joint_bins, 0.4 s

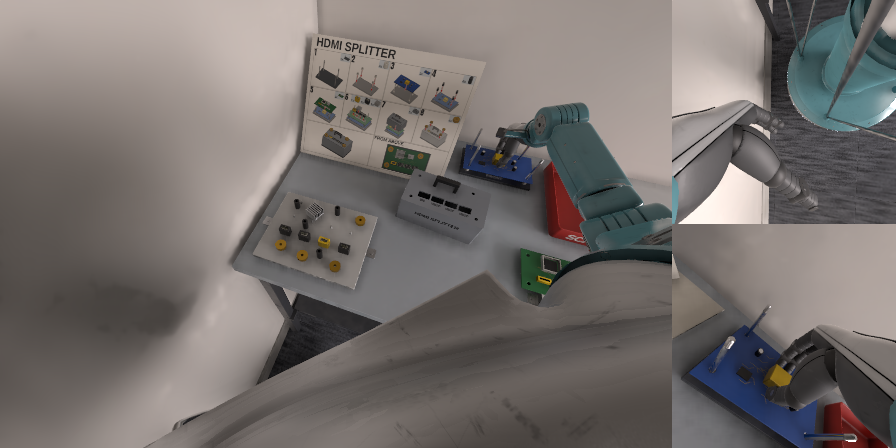R joints 10 50 17 67 33 -56 22, 416 -686 895, 2 1 -100, 70 -72 1, 30, tips 14 23 125, 21 68 126, 4 69 125. L joints -34 10 -6 80 9 -49 3, -22 257 596, -71 0 -70, -70 3 71, 96, tips 15 12 123, 21 -106 124, 4 -106 125. Torso joints 387. Base. Head -26 57. Camera 106 -30 1430, 49 -23 -84, -43 -90 0

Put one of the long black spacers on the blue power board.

127 129 129 130 128 126 129 96 129 130 129 128 127 128 128 128 129 128 128 128 128 128 128 128 255 128 128 128 128 128 128 128 128 128 128 128 128 128 128 128
